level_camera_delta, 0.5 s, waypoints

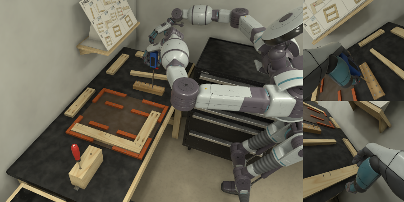R 80 1030 1838, -18 98 -7, -92 -19 -34, 72, tips 22 12 153, 29 105 155, 6 104 155. L 42 922 1391, -1 100 1, 93 2 -37, 35, tips 22 -31 153, 29 -87 155, 6 -86 154. Base. Camera 1154, 2 66 75, 100 -3 0

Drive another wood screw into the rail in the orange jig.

R500499499500500500499t500500500m500500500 L495503498500500500485t501466489i500524493m500512496 B500500500
